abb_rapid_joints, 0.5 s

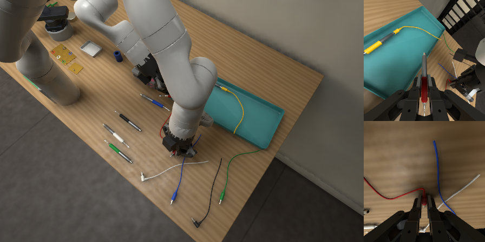R joints -16 47 18 97 -3 43 -112, 448 -596 28, -17 -12 -98, 59 -81 0, 10. L joints 87 73 53 52 -40 30 -56, 467 -426 96, 56 -43 -71, -13 -89 44, 11. Camera 456 -775 654, 3 40 -92, 99 -12 -2
T_ROB_R: MoveAbsJ [-16.4,46.8,17.9,96.6,-3.2,43.3,-112.1], vmax, fine, tool0;
T_ROB_R: g_MoveTo 10.4;
T_ROB_L: MoveAbsJ [87.1,72.9,53.0,51.9,-39.9,30.2,-55.5], vmax, fine, tool0;
T_ROB_L: g_MoveTo 10.7;

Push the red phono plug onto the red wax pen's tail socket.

T_ROB_R: MoveAbsJ [-15.4,44.9,18.9,95.1,-3.6,47.1,-113.5], vmax, fine, tool0;
T_ROB_R: g_MoveTo 0.0;
T_ROB_L: g_MoveTo 0.0;
